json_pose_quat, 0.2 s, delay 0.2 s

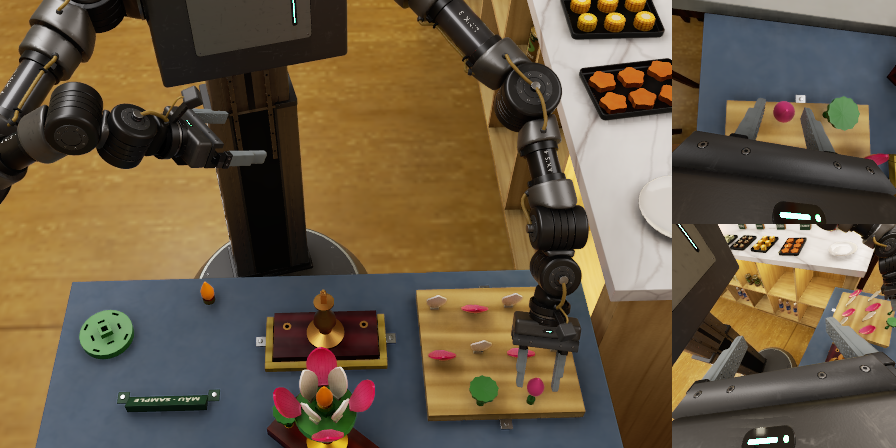R 353 -70 426, -30 80 -51, 93 37 3, 110. L 740 361 71, 53 -23 -82, -40 -92 0, 50. Base. Camera 1326 -138 1382, -61 14 -78, 25 97 -2
{"right": {"position": [0.353, -0.070, 0.426], "rotation": [0.402, -0.483, -0.723, -0.288], "gripper": 0.110}, "left": {"position": [0.740, 0.361, 0.071], "rotation": [0.061, 0.933, -0.195, 0.296], "gripper": 0.050}, "base": [0.000, 0.000, 0.000]}

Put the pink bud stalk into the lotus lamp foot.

{"left": {"position": [0.744, 0.358, 0.056], "rotation": [0.060, 0.933, -0.194, 0.297]}}
